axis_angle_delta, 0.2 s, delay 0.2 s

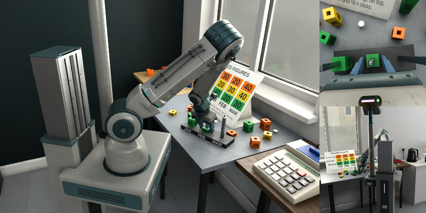R 303 418 799, 19 37 -91, 87 -49 -2, 52. Base. Camera 342 -651 1414, -22 87 -43, 97 25 0

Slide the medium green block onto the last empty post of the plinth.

position: -1.8 -1.8 3.4; rotation: 0.01 -0.02 -1.00 1.0
base: 0.0 0.0 0.0
